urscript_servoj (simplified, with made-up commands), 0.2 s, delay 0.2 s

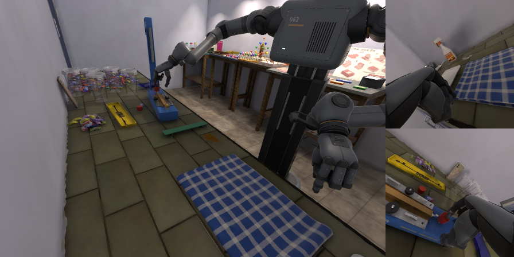R joints -34 78 4 109 27 -48 70, 427 -594 99, 0 -14 -99, 80 -59 8, 23, tips 17 18 124, 26 71 124, 6 44 75, -13 40 67. L joints 15 43 -43 104 -16 -70 84, 595 257 73, 31 15 -94, -85 -40 -34, 0, tips 24 -44 81, 24 -47 124, 6 -44 75, -13 -41 67. Torso joints 661. Base. Camera 1030 231 395, -64 -59 -50, -70 72 4
right: servoj([-0.5993, 1.3651, 0.0755, 1.9103, 0.4668, -0.8377, 1.2196])
right: rq_move(193)
right: set_thumb([0.017, 0.018, 0.124])
right: set_index([0.026, 0.071, 0.124])
right: set_middle([0.006, 0.044, 0.075])
right: set_ring([-0.013, 0.040, 0.067])
left: servoj([0.2558, 0.7565, -0.7511, 1.8176, -0.2716, -1.2283, 1.4595])
left: rq_move(255)
left: set_thumb([0.024, -0.044, 0.081])
left: set_index([0.024, -0.047, 0.124])
left: set_middle([0.006, -0.044, 0.075])
left: set_ring([-0.013, -0.041, 0.067])
set_torso([0.661])
set_base([0.000, 0.000, 0.0000])

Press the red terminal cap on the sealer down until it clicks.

right: servoj([-0.6058, 1.3636, 0.0863, 1.9138, 0.4741, -0.8377, 1.2144])
right: rq_move(185)
right: set_thumb([0.017, 0.019, 0.124])
right: set_index([0.027, 0.079, 0.126])
right: set_ring([-0.013, 0.040, 0.066])
left: servoj([0.2553, 0.7574, -0.7497, 1.8207, -0.2704, -1.2297, 1.4582])
left: set_index([0.023, -0.047, 0.124])
set_torso([0.660])
set_base([0.000, 0.000, 0.0009])
